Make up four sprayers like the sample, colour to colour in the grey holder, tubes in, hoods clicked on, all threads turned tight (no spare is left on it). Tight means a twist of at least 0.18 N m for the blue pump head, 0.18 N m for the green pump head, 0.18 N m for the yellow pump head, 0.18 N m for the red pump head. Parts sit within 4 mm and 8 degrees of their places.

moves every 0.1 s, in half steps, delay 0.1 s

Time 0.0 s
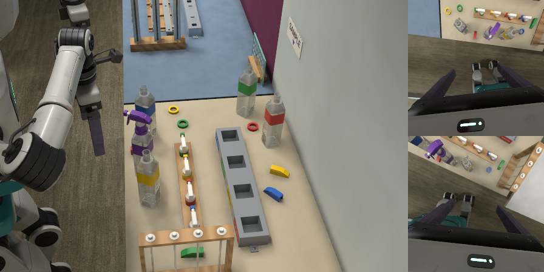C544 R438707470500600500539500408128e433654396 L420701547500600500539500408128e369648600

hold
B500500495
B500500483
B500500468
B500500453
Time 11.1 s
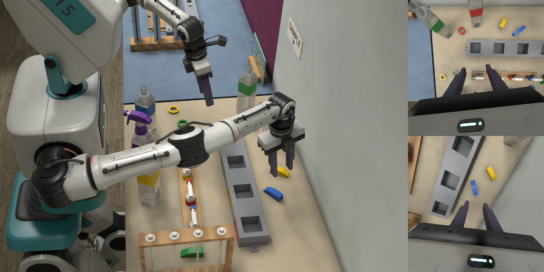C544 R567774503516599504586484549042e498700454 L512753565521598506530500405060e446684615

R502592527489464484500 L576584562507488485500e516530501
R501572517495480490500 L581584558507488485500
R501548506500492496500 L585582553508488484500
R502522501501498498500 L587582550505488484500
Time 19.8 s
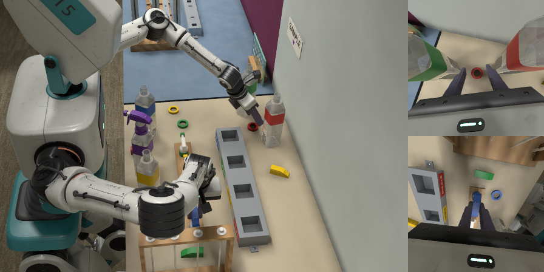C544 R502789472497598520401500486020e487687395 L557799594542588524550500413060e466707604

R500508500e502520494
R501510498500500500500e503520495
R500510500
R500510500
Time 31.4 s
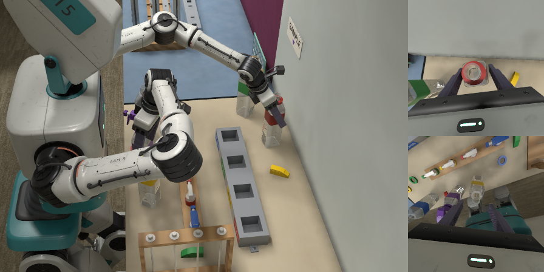C544 R463750503477597509462500407076e493676423 L574781574546588515532500405076e475702590

hold
hold
hold
hold
hold
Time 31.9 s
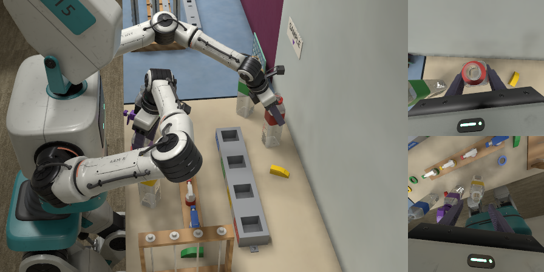C544 R463750503477597509462500407076e493676423 L574781574545588515532500405055e475702590

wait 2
L499474497500502500500
L496448488500506500500
L489438458500520500500
L483446423500536500500e490464505
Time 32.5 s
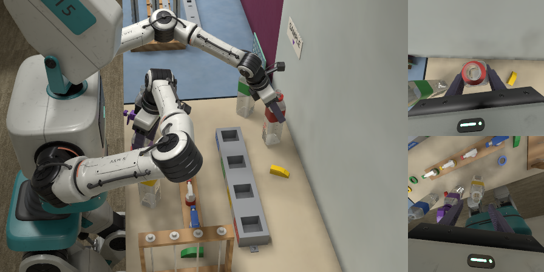C544 R463750503477597509462500407076e493676423 L573775573546588514530500404055e474699591

L476456395500548500500
L471466380500554500500
L472476376500558500500
L470482375499560502500e508496484
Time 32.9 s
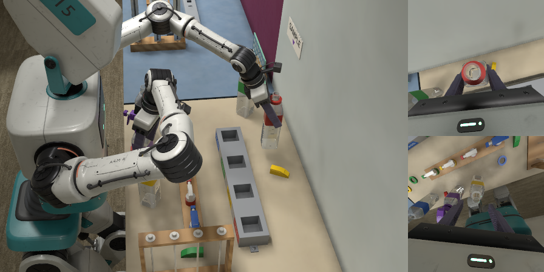C544 R463750503477597509462500407076e493677423 L568765552549587498496501400055e473694592

L469486374499558502500
L467486373500558500500
L464488373500558500500
L466486377500558500500e522510455
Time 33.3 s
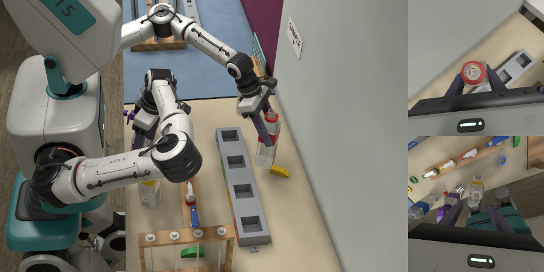C544 R463750503477597509462500407076e493677423 L561762524542588478452501412055e476694587

L465488379500560500500e526514443
L464488378500560500500e527520434
L464494378498558499500e525522426
L465500379498558499500e521522414
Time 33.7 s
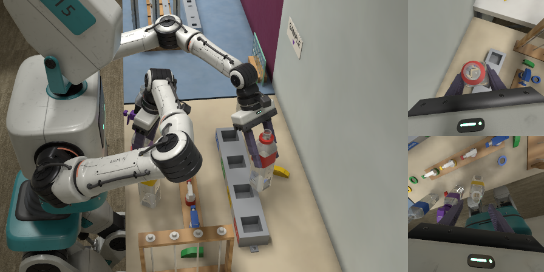C544 R463750503477597509462500407076e493676423 L553759496527588462418500443055e481698575

L466512386500554500500e518530405
L469524403500548500500e509530407
L480536438498532499500
L492538471499514497500
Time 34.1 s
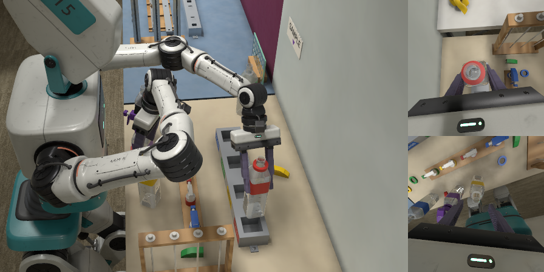C544 R463750503477597509462500407076e493676423 L546762471509588453402499481055e485704554

L498524492
L500508500500500500500
hold
hold
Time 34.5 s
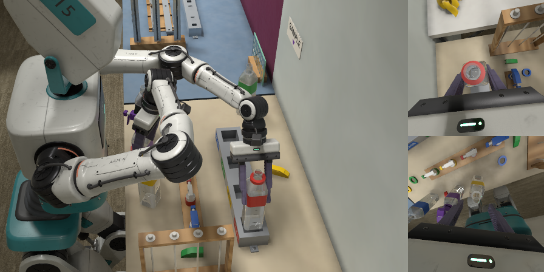C544 R463750503477597509462500407076e493677423 L545767467506588453401500487055e485707550

L501506498
L501510498
L500514500
L500516500
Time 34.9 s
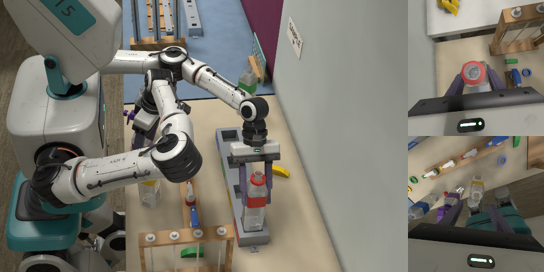C544 R463750503477597509462500407076e493677423 L545768467506588453401500487055e485708550

L502522501
L500530500
L500536500
L500534500
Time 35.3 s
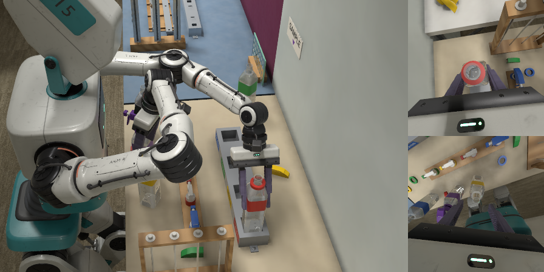C544 R463750503477597509462500407076e493677423 L545773467506588453401500487055e485711550

L500526500
L500518500
hold
L500506500
